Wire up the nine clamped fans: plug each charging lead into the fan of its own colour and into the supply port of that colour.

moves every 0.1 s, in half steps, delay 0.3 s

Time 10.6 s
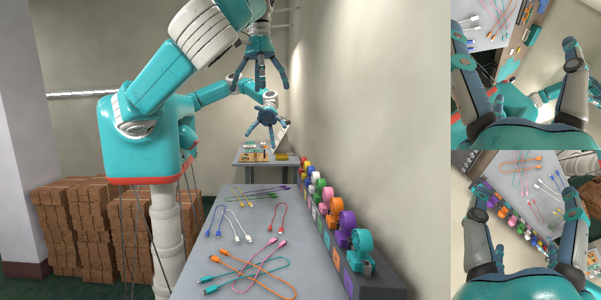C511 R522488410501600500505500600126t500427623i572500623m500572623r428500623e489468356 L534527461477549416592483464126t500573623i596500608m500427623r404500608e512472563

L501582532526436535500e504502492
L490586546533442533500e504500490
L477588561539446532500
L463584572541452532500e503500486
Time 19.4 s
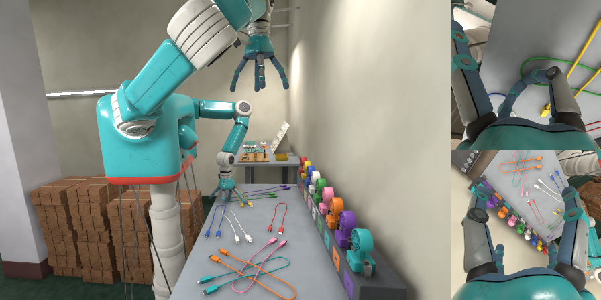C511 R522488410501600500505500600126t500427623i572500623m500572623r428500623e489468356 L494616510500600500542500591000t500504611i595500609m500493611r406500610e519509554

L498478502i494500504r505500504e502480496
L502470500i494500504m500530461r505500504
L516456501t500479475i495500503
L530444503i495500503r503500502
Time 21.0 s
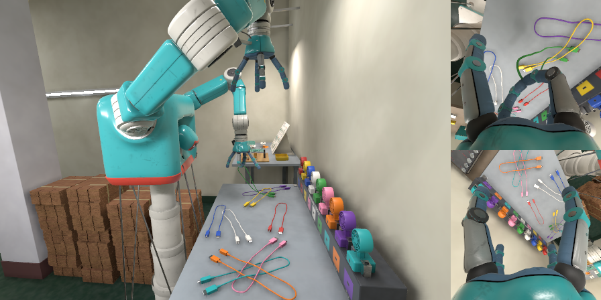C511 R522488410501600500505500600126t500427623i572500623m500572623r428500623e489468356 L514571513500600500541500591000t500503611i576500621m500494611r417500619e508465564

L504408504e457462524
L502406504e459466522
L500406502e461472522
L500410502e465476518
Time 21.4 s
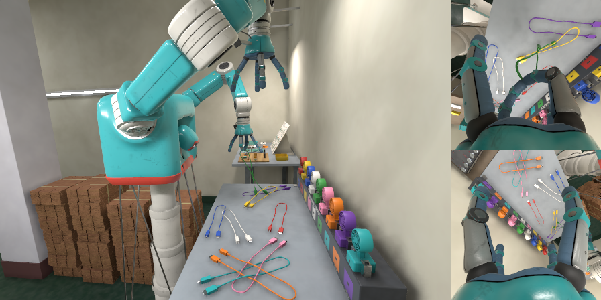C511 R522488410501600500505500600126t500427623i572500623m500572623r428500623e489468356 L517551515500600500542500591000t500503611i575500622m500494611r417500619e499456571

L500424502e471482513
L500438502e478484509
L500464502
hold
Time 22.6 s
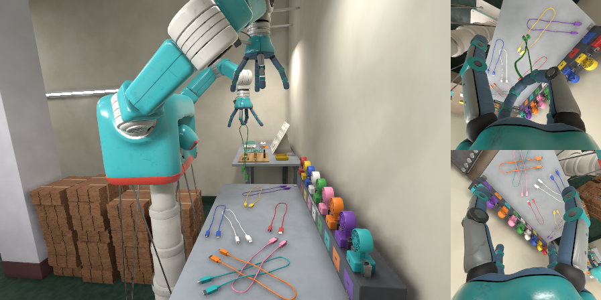C511 R522488410501600500505500600126t500427623i572500623m500572623r428500623e489468356 L518524516500600500541500591000t500503611i575500622m500494611r417500619e487447577

hold
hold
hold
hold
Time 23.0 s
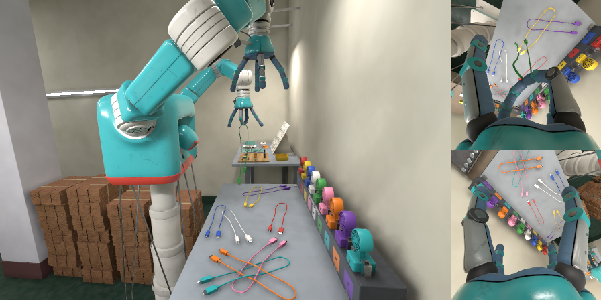C511 R522488410501600500505500600126t500427623i572500623m500572623r428500623e489468356 L518524516500600500541500591000t500503611i575500622m500494611r417500619e487447577

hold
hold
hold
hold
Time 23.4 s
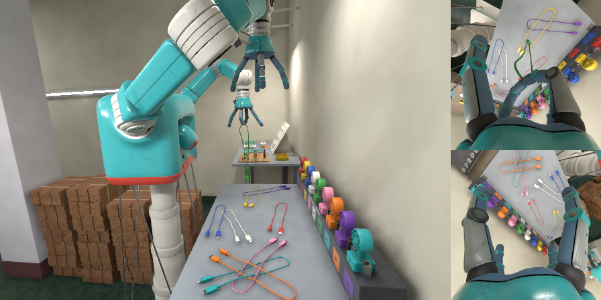C511 R522488410501600500505500600126t500427623i572500623m500572623r428500623e489468356 L518524516500600500541500591000t500503611i575500622m500494611r417500619e487447577

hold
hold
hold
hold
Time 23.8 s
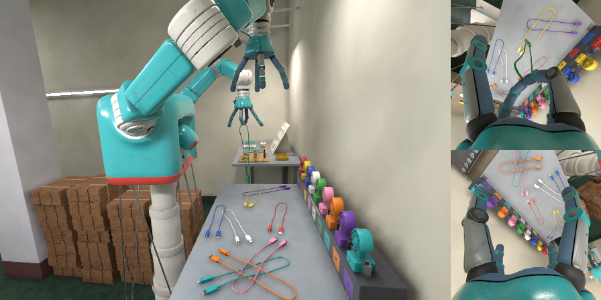C511 R522488410501600500505500600126t500427623i572500623m500572623r428500623e489468356 L518524516500600500541500591000t500503611i575500622m500494611r417500619e487447577

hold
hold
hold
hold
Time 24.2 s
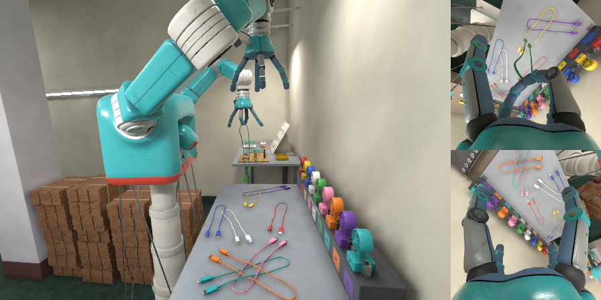C511 R522488410501600500505500600126t500427623i572500623m500572623r428500623e489468356 L518524516500600500541500591000t500503611i575500622m500494611r417500619e487447577

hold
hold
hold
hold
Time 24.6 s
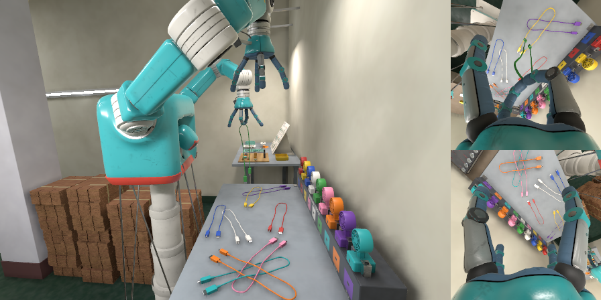C511 R522488410501600500505500600126t500427623i572500623m500572623r428500623e489468356 L518524516500600500541500591000t500503611i575500622m500494611r417500619e487447577

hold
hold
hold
Le506510506
Le515528515
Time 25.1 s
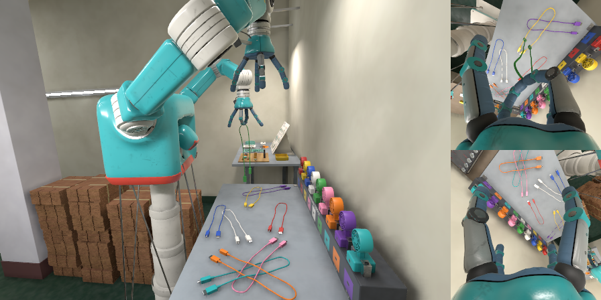C511 R522488410501600500505500600126t500427623i572500623m500572623r428500623e489468356 L518524516500600500541500591000t500503611i575500622m500494611r417500619e487447577

Le523542521
L498498500e525546521
Le525546519
Le523546517
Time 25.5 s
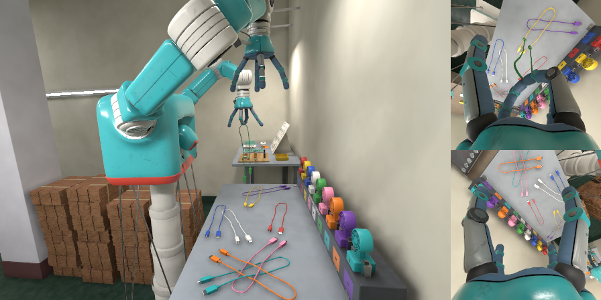C511 R522488410501600500505500600126t500427623i572500623m500572623r428500623e489468356 L518524515500600500541500591000t500503611i575500622m500494611r417500619e490452580

L498498500e523546515
Le523548513
Le522550511
L498498500e522550507
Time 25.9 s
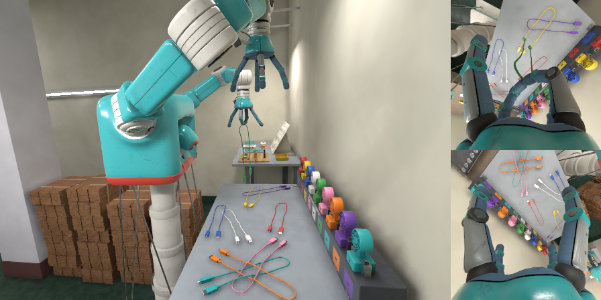C511 R522488410501600500505500600126t500427623i572500623m500572623r428500623e489468356 L518524515500600500541500591000t500503611i575500622m500494611r417500619e495462584

L498498496500498502500e524548501
L503504476500490502500e529530481
L508508456500480500500e536518460
L510508444500468500500e536508450
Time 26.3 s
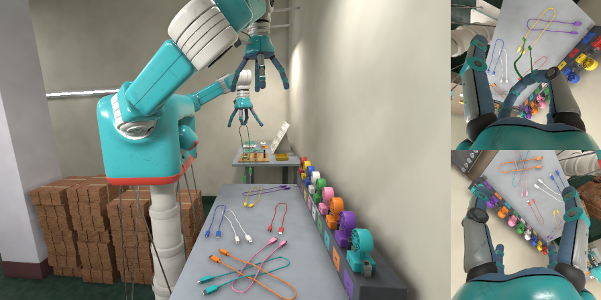C511 R522488410501600500505500600126t500427623i572500623m500572623r428500623e489468356 L518524515500600500541500591000t500503611i575500622m500494611r417500619e500473586

L509510440500458500500
L511512429500450500500
L514514415500444498500
L518518401500440500500
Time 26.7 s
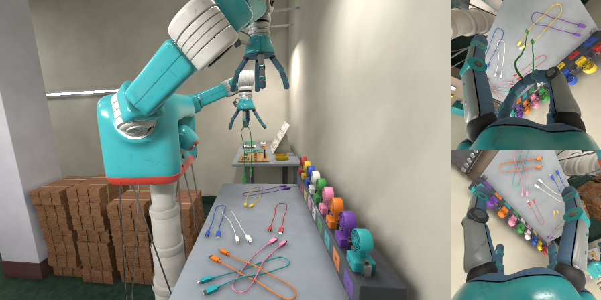C511 R522488410501600500505500600126t500427623i572500623m500572623r428500623e489468356 L520526506499600500524500597000t500503611i575500622m500494611r417500619e506475579

L519522393500438500500
L520530397500438500500
L518536405500440498500e514508403
L519544423500444498500e509514422
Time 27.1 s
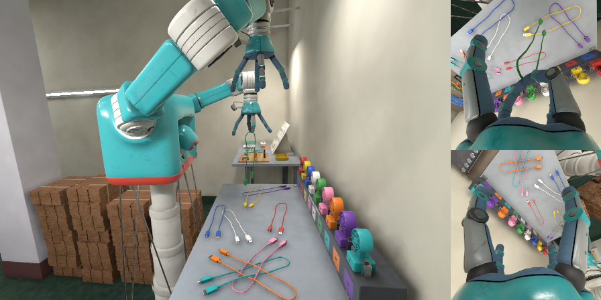C511 R522488410501600500505500600126t500427623i572500623m500572623r428500623e489468356 L524531483499600500476499597000t500503611i575500622m500494611r417500619e515475555

L520548443498450498500e507522440
L519548465498460500500e506526462
L513548483498470500500
L498552504500482500500
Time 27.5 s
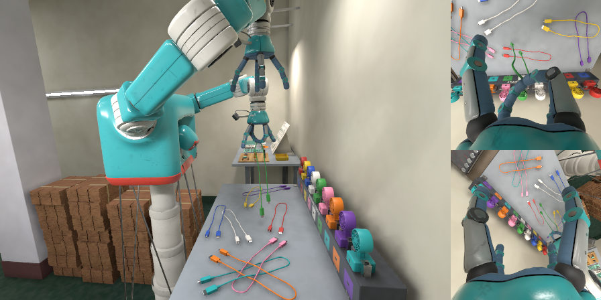C511 R522488410501600500505500600126t500427623i572500623m500572623r428500623e489468356 L529540466500600500438500579000t500503611i575500622m500494611r417500619e517478537

L483556527
L476554549
L473548567
L459544576
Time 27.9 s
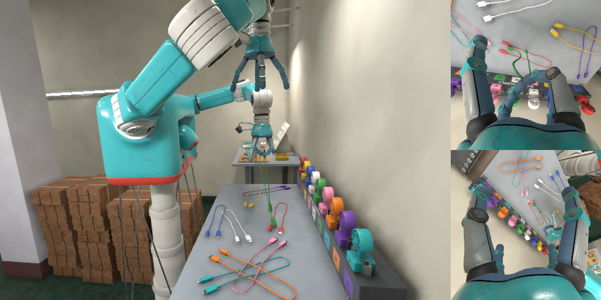C511 R522488410501600500505500600126t500427623i572500623m500572623r428500623e489468356 L530551465500600500427499569000t500503611i575500622m500494611r417500619e518483535

L445544578e495506570
L431544575e493506562
L423546567e492510552
L422554559e496526540
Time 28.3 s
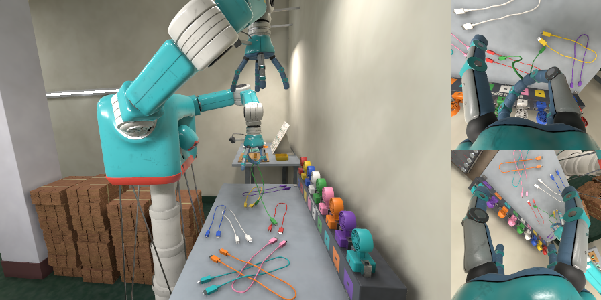C511 R522488410501600500505500600126t500427623i572500623m500572623r428500623e489468356 L521563482500600500427500569000t500503611i575500622m500494611r417500619e519487551

L428564553e497540528
L440578543e501554514
L451590532
L455588528
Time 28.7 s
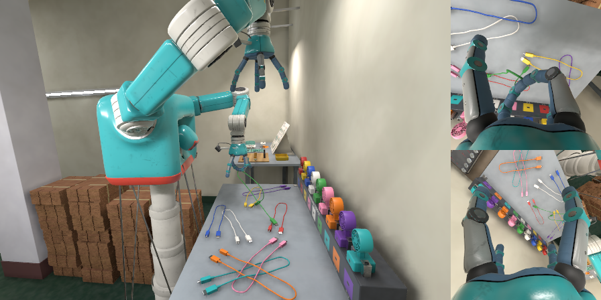C511 R522488410501600500505500600126t500427623i572500623m500572623r428500623e489468356 L505576495500600500427500569000t500503611i575500622m500494611r417500619e518492561

L453584528
L455572526
L459562522
L467550517
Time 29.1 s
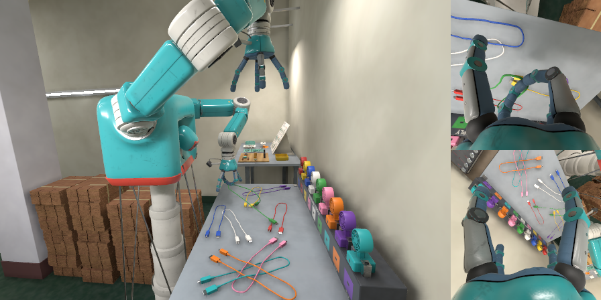C511 R522488410501600500505500600126t500427623i572500623m500572623r428500623e489469356 L495595502500600500427500569000t500503611i575500622m500494611r417500619e518508562

L475540513
L480532511e494526496
L486522509r497500498e496516496
L492510504t500486483i506500497m500523473r496500497e496512500
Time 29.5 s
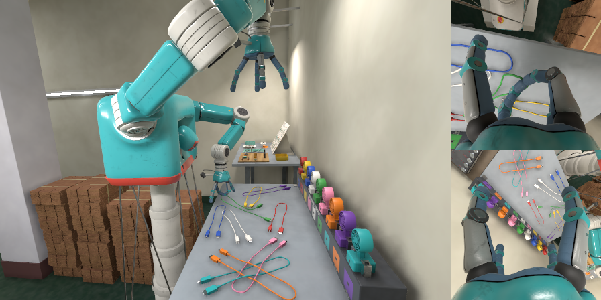C511 R522488410501600500505500600126t500427623i572500623m500572623r428500623e489469356 L488607506500600500427500569000t500503611i575500622m500494611r417500619e516519564

L496502502t500502495i513500493m500505492r491500493
Lt500515501i515500491m500489500r492500494
Lt500516501i516500489m500485501r487500489
Lt500515502i510500492m500484503
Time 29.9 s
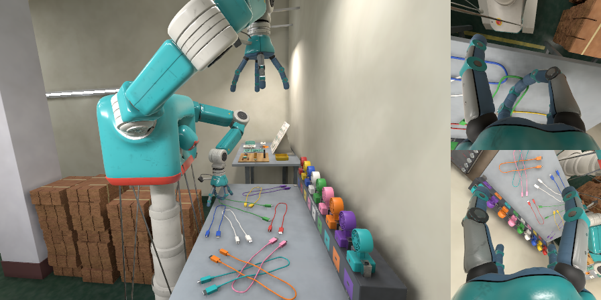C511 R522488410501600500505500600126t500427623i572500623m500572623r428500623e489468356 L486611507500600500427500569000t500505610i580500620m500494610r416500618e515522564

Lt500506501i507500494m500491502
Lt500501500m500497501
Lr497500497
Lt500499500r497500497
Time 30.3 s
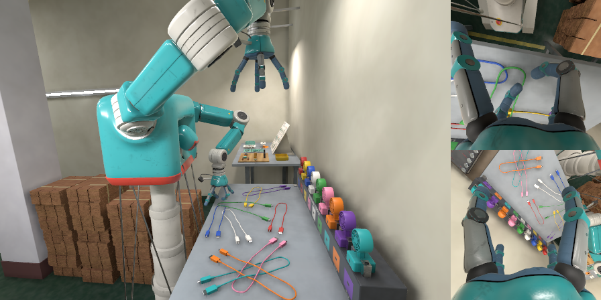C511 R522488410501600500505500600126t500427623i572500623m500572623r428500623e489468356 L486610507500600500427500569026t500521611i594500611m500481611r408500612e515522564

L502496500
L518486499
L538472502
L563458511500504500500
L577450525500506500500
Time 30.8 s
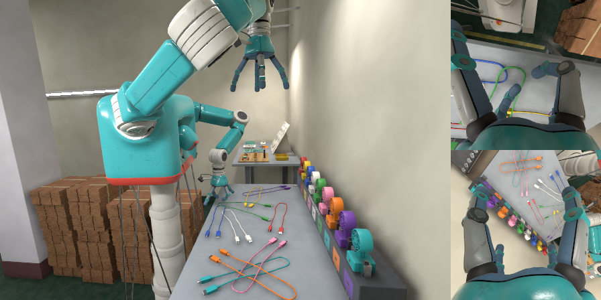C511 R522488410501600500505500600126t500427623i572500623m500572623r428500623e489468356 L486610507500600500427500569027t500520611i596500608m500480611r408500612e515520564

L580452545500508500500
L577458563500510500500t500496500m500505500
L573468579500512500500t500495500e471436559
L568478587500512498500m500505500
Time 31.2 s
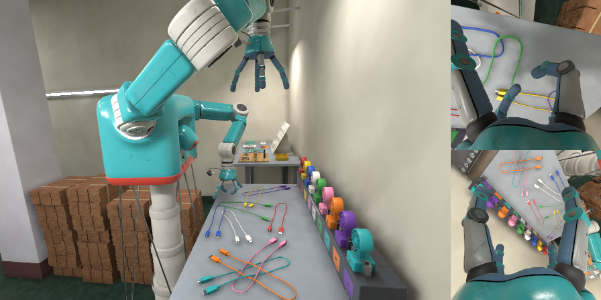C511 R522488410501600500505500600126t500427623i572500623m500572623r428500623e489468356 L499603510500600500429500570027t500520611i596500608m500480611r408500612e516510568

L566490589500512498500
L566504589500512500500t500495496i498500502m500510493r497500498
L564514587500510500500t500498500i500500501m500502500r496500496
L560520584502510500500t500494496i498500502m500510494r498500498
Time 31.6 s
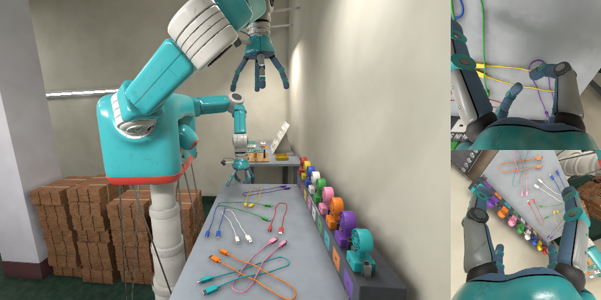C511 R522488410501600500505500600126t500427623i572500623m500572623r428500623e489468356 L515596526500600500435500576019t500516611i596500608m500484612r408500612e509496582

L549518570502508500500t500501502i500500499m500497503r498500498
L538514554500506498500
L521506529i503500497
L504502510t500501501i502500498r499500499
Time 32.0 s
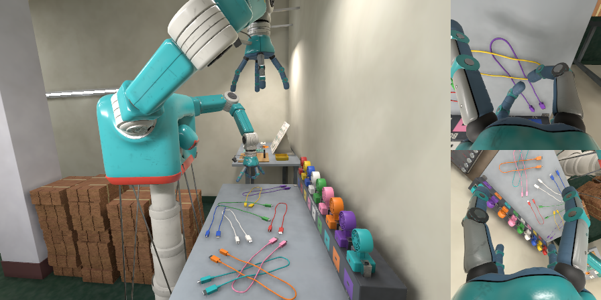C511 R522488410501600500505500600126t500427623i572500623m500572623r428500623e489468355 L529599544500600500441500581009t500512610i596500609m500490609r405500610e503495590

Li502500498
hold
Li502500498
Li502500498
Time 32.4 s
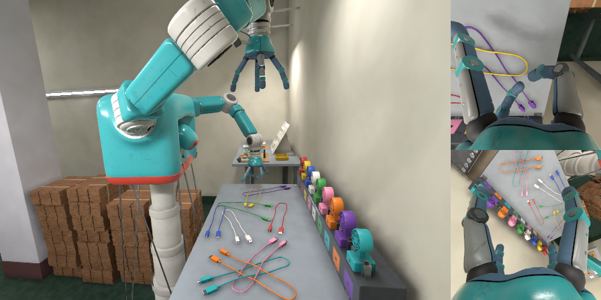C511 R522488410501600500505500600126t500427623i572500623m500572623r428500623e489468355 L535601552500600500443500582013t500513611i593500611m500487611r404500609e502497592

L498494498i504500496
hold
hold
hold
L496522498500506500500e510512490
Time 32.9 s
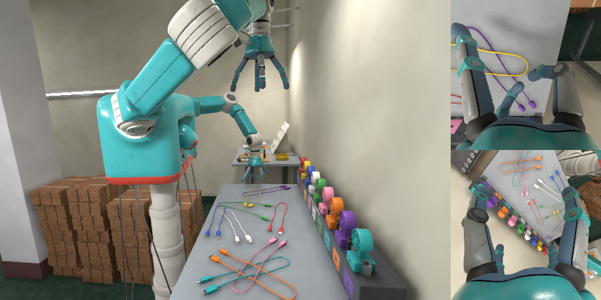C511 R522488410501600500505500600126t500427623i572500623m500572623r428500623e489468356 L534601551500600500443500582013t500513611i592500612m500487611r404500608e502497592

L494546498500514500500e517526481
Re500502500 L494554498500514500500e515536483
L496550498500512500500
L496538500
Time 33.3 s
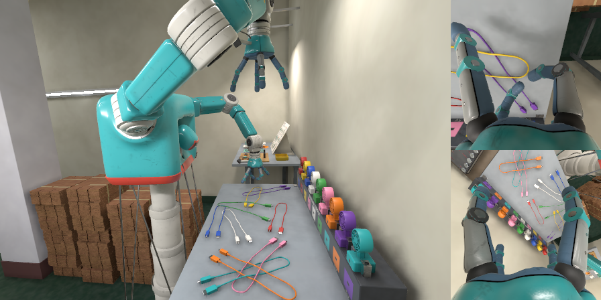C511 R522488410501600500505500600126t500427623i572500623m500572623r428500623e489468356 L534605551500600500446500584013t500513611i592500612m500487611r404500608e502497591

L498524500
L498512500
L498508500
Li504500496
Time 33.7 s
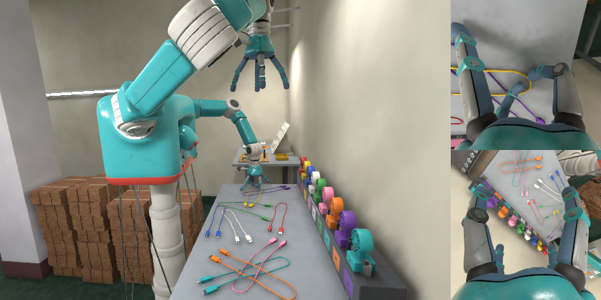C511 R522488410501600500505500600126t500427623i572500623m500572623r428500623e489468356 L534615551500600500452500588013t500513611i592500612m500487611r404500608e505506588

Li504500496
hold
Li505500495
Lt500497501i504500496m500503501
Lt500496501i503500497m500504501
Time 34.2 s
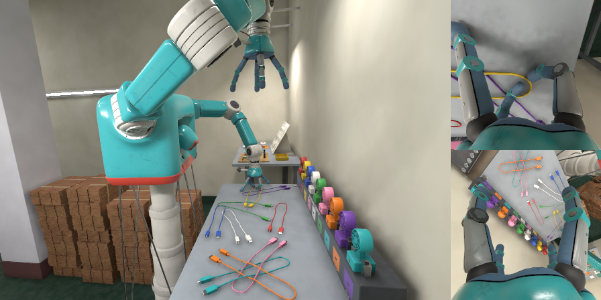C511 R522488410501600500505500600126t500427623i572500623m500572623r428500623e489468356 L534616551500600500452500588013t500513610i593500611m500487611r404500608e505506588

Lt500496501
Lt500496501m500504501
Lt500496501m500504501
Lt500496501m500504501
Lt500496500m500505500
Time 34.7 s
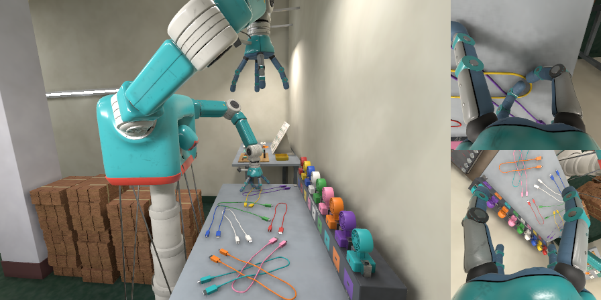C511 R522488410501600500505500600126t500427623i572500623m500572623r428500623e489468356 L534616551500600500452500587005t500509611i594500611m500491611r404500608e505506588

Lt500495500m500505501
Lt500499500m500503500
Lt500490492i502500498m500515488r502500502
Lt500481481i499500500m500526471r504500504
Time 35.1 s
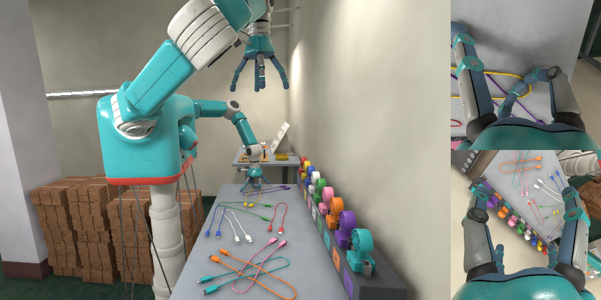C511 R522488410501600500505500600126t500427623i572500623m500572623r428500623e489468356 L534616551500600500452501587000t500505611i593500611m500493611r404500608e505506588

Lt500476472i497500502m500531457r505500504
L498502502t500477473i495500504m500530458r505500504
L498496502i495500504r505500504
L498488502t500478474i494500504r505500504
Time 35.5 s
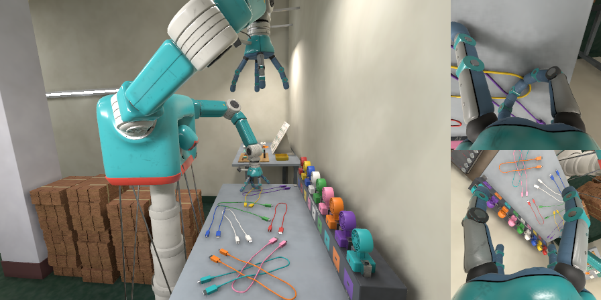C511 R522488410501600500505500600126t500427623i572500623m500572623r428500623e489468356 L534616551500600500452501587000t500505611i592500612m500494612r405500610e505506588

L498478502r505500504
L498470500r506500504
L498458492r506500504
L497444484i502500499
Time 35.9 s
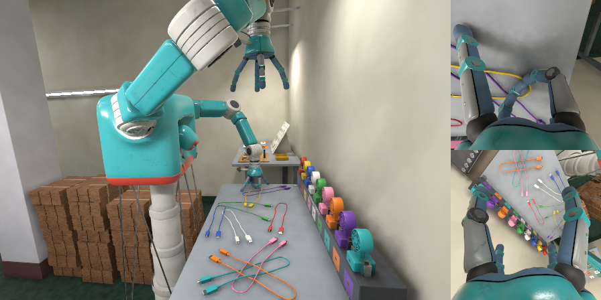C511 R522488410501600500505500600126t500427623i572500623m500572623r428500623e489468356 L533614551500600500452500587000t500503611i587500616m500494611r411500614e505505589

L495430476r504500502
L493422470e494448502
L493418468r502500501e496448496
L493420466r503500502e496450494
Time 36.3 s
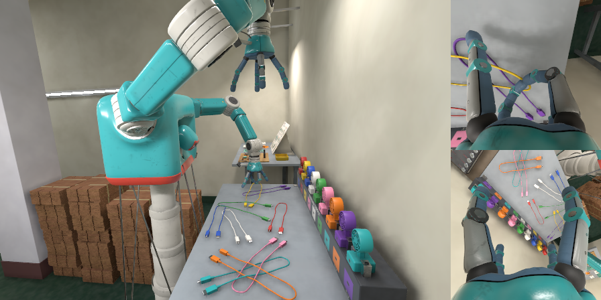C511 R522488410501600500505500600126t500427623i572500623m500572623r428500623e489468356 L533606549500600500452500587000t500503611i582500620m500494611r416500618e504500590

L492422464r504500502
L492424460r503500501
L490426458r501500500
L490426456r501500500
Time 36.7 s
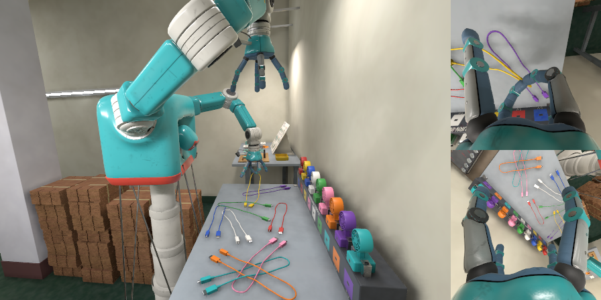C511 R522488410501600500505500600126t500427623i572500623m500572623r428500623e489468356 L532587542500600500452500588000t500503611i584500618m500494611r420500620e502486590

L492426454r502500501
L490426454
L490426454e501460476
L490428454e501460474
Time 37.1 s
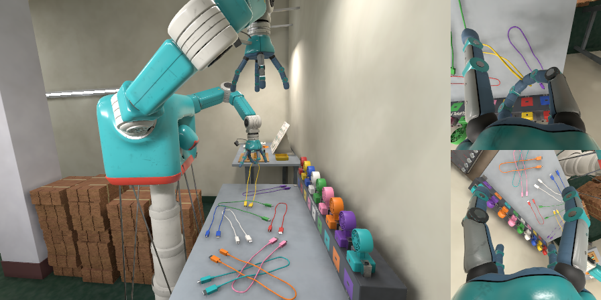C511 R522488410501600500505500600126t500427623i572500623m500572623r428500623e489468356 L530572533500600500452500588000t500503611i585500618m500494611r423500621e502479587

L490426454e499464476
L492426454e499466476
L492426454e499464474
L490426454e499466474
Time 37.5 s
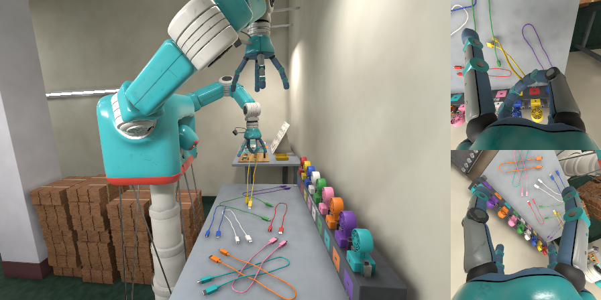C511 R522488410501600500505500600126t500427623i572500623m500572623r428500623e489468356 L529558524500600500452500588000t500503611i585500618m500494611r424500622e502472583

L490426454e497466474
L490430456e497468472
L492438462e497474476
L493450470e497480480
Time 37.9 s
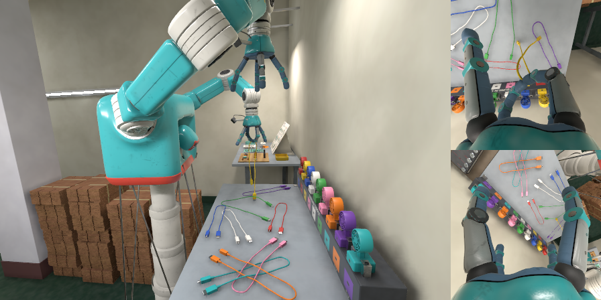C511 R522488410501600500505500600126t500427623i572500623m500572623r428500623e489468356 L526540513500600500452500588000t500503611i585500618m500494611r424500622e501462576

L495470484e498488490
Le500496498
hold
hold
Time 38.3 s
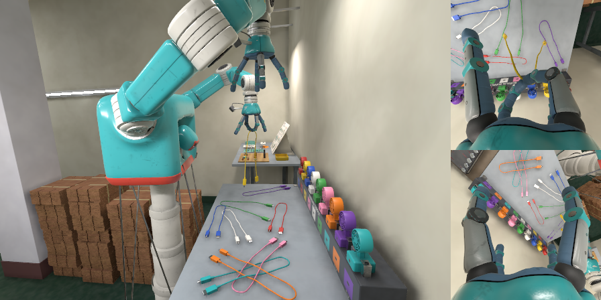C511 R522488410501600500505500600126t500427623i572500623m500572623r428500623e489468356 L525529506500600501452500588000t500503611i585500618m500494611r424500622e500458572

hold
hold
hold
hold
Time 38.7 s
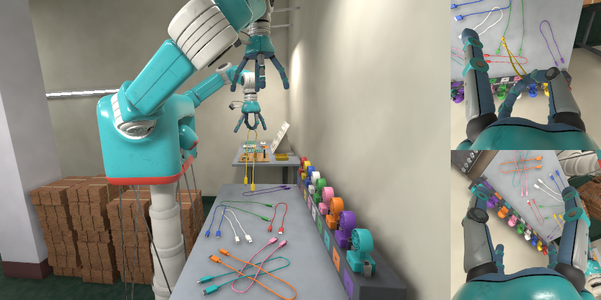C511 R522488410501600500505500600126t500427623i572500623m500572623r428500623e489468356 L525528506500600500452500587000t500503611i585500618m500494611r424500622e501458572

hold
hold
hold
hold
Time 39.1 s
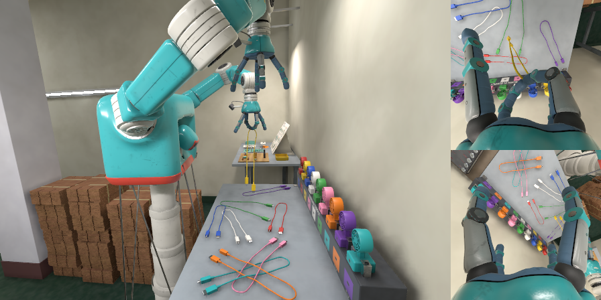C511 R522488410501600500505500600126t500427623i572500623m500572623r428500623e489468356 L525528506500600500452500588000t500503611i585500618m500494611r424500622e501458572

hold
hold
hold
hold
